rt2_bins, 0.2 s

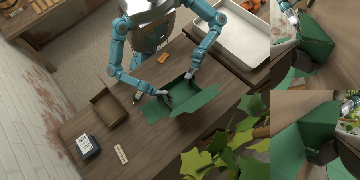R 623 -205 820, 76 -5 -64, 0 100 -7, 24, tips 15 26 124, 21 67 125, 4 65 125. L 586 33 804, 54 3 -84, -15 99 -6, 5, tips 12 -36 124, 22 -56 125, 4 -58 125. Base. Camera 855 -440 1927, -36 8 -93, 48 87 -11

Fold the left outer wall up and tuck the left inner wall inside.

0 128 128 128 128 128 128 206 128 129 128 128 126 128 128 125 128 128 128 128 128 128 128 255 127 128 128 128 128 128 128 128 128 128 128 128
